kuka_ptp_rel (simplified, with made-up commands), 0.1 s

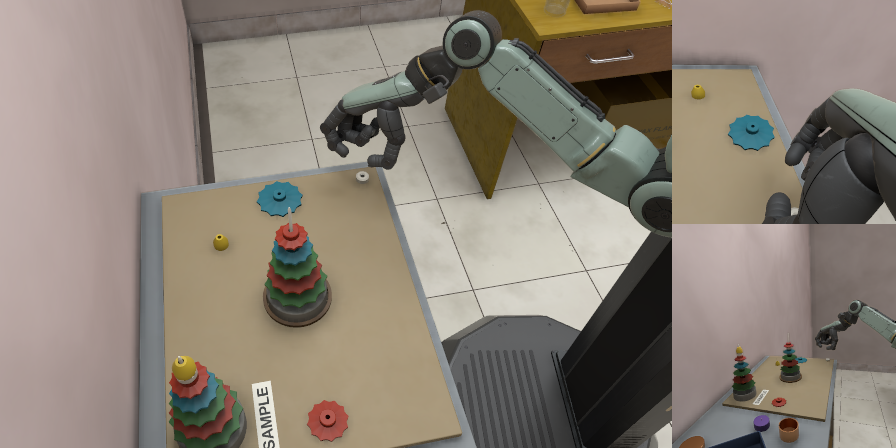R joints 37 -10 123 23 -78 0, 470 -145 88, 17 32 -93, 89 -46 0, 19, tips 22 30 129, 23 82 130, 8 53 89, -13 49 80. Torso joints 757. Camera 519 529 782, -1 -62 -79, -100 2 0

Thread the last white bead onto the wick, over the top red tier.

PTP_REL {A1 2.96, A2 0.40, A3 -1.84, A4 1.72, A5 0.06, A6 -3.20}
GRIP(19.3)
